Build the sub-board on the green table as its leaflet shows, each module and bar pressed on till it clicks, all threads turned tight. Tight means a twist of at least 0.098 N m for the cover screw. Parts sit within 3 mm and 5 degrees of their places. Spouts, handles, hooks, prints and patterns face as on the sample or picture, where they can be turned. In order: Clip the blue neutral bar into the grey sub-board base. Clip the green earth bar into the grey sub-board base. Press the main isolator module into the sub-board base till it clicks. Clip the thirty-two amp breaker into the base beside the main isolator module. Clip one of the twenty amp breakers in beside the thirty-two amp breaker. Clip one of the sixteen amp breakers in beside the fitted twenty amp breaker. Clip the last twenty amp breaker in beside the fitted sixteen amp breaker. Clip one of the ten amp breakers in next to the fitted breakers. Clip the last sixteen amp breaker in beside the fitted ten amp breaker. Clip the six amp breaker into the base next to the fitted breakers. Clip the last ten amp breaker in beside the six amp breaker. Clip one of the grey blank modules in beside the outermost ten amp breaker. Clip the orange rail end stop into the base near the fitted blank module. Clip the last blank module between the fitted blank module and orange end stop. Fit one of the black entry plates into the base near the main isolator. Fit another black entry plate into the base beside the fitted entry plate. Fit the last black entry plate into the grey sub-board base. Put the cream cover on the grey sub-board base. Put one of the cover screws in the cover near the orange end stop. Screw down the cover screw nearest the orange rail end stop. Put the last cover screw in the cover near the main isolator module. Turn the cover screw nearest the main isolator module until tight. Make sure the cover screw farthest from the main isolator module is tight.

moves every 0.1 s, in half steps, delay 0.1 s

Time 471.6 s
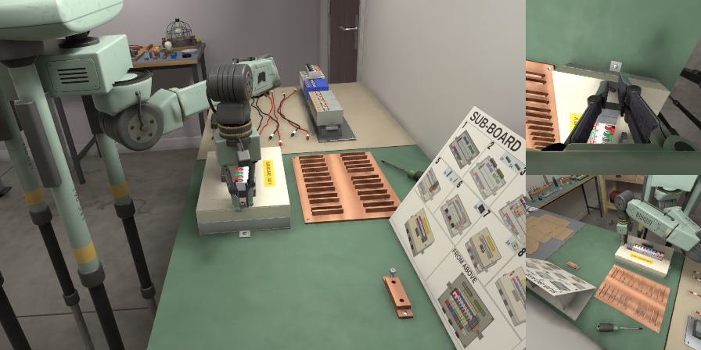C527 R483611438500600500405500469016e495568526

R501500502500462500500
R501500502500478500484
R501500502500490500500
hold
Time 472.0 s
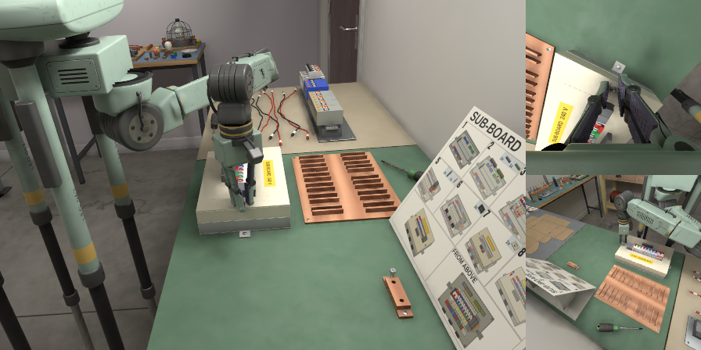C527 R483611438500600500413500451010e494565527

hold
hold
hold
hold
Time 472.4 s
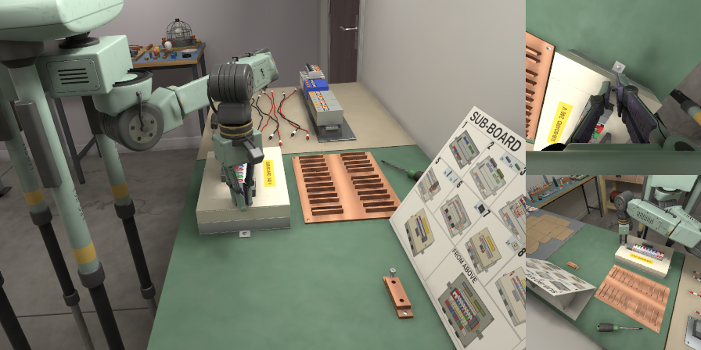C527 R483611438500600500413500451009e494565527

hold
hold
hold
R500500500500510500500
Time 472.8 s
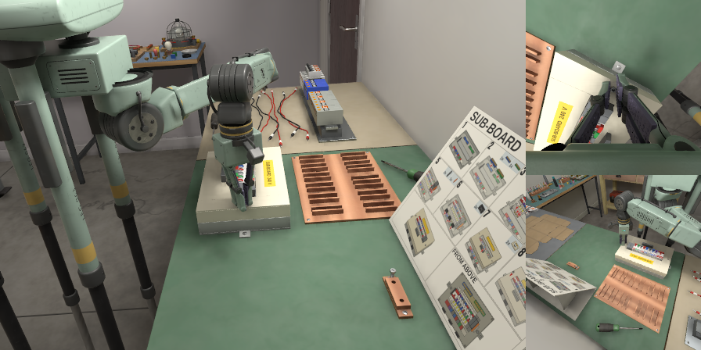C527 R483611438500600500413500451009e494565527

R500500500500520500500
R500500500500526500500
R500500500500526500500
R500500500500526500500e503508497
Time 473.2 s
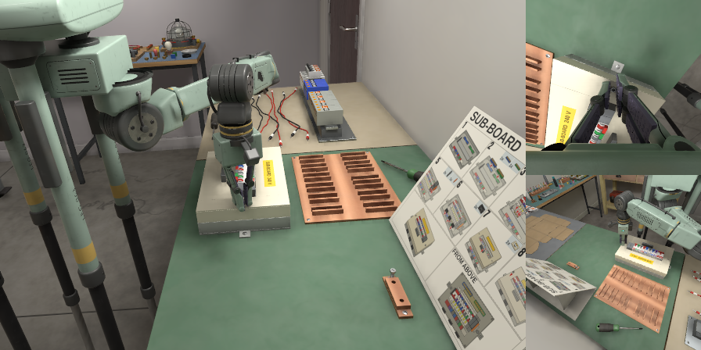C527 R483611438500600500406500465009e494568526

R500500500500524500500
R500500500500516500500
hold
hold
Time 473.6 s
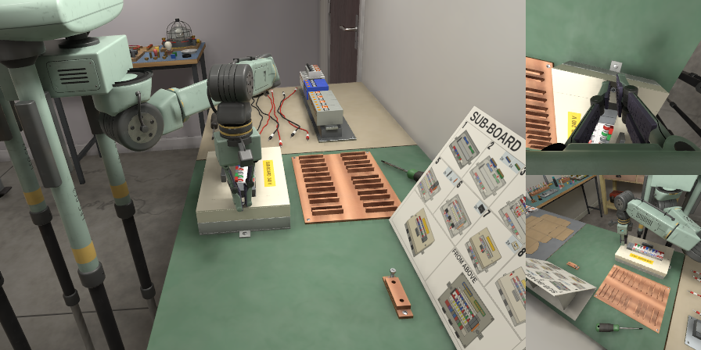C527 R483611438500600500403500476009e495569526

R500500500500510500500
R500500500500520500500
R500500500500524500500
R500500500500524500500e502504499
